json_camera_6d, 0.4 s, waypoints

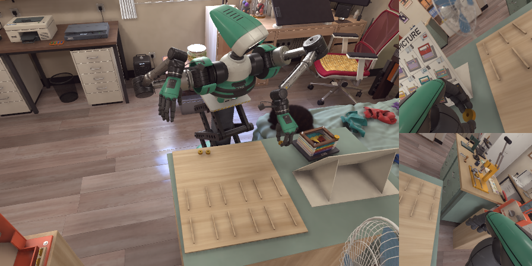R -101 -93 1039, 0 75 66, -27 64 -72, 96, tips 15 -12 123, 21 106 124, 4 106 125, -13 107 122, -28 104 102. L 385 40 1166, 0 75 66, -41 -60 69, 18, tips 15 -30 124, 24 -62 125, 7 -62 125, -10 -42 56, -22 -42 51. Base. Camera 925, 0 -75 -66
{"right": {"position": [-0.101, -0.093, 1.039], "rotation": [0.962, 0.178, -0.205, -0.272, 0.637, -0.721], "gripper": 0.096, "thumb": [0.015, -0.012, 0.123], "index": [0.021, 0.106, 0.124], "middle": [0.004, 0.106, 0.125], "ring": [-0.013, 0.107, 0.122], "little": [-0.028, 0.104, 0.102]}, "left": {"position": [0.385, 0.040, 1.166], "rotation": [-0.911, 0.272, -0.309, -0.412, -0.599, 0.687], "gripper": 0.018, "thumb": [0.015, -0.030, 0.124], "index": [0.024, -0.062, 0.125], "middle": [0.007, -0.062, 0.125], "ring": [-0.010, -0.042, 0.056], "little": [-0.022, -0.042, 0.051]}, "base": [0.000, 0.000, 0.000]}

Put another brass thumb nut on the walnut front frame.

{"right": {"position": [-0.100, -0.093, 1.039], "rotation": [0.962, 0.178, -0.205, -0.271, 0.637, -0.722], "gripper": 0.096, "thumb": [0.015, -0.012, 0.123], "index": [0.021, 0.106, 0.124], "middle": [0.004, 0.106, 0.125], "ring": [-0.013, 0.107, 0.122], "little": [-0.028, 0.104, 0.102]}, "left": {"position": [0.453, 0.034, 1.158], "rotation": [-0.398, 0.606, -0.689, -0.918, -0.252, 0.308], "gripper": 0.003, "thumb": [0.016, -0.040, 0.121], "index": [0.023, -0.058, 0.124], "middle": [0.006, -0.057, 0.123], "ring": [-0.011, -0.043, 0.055], "little": [-0.021, -0.042, 0.051]}, "base": [0.000, 0.000, 0.000]}
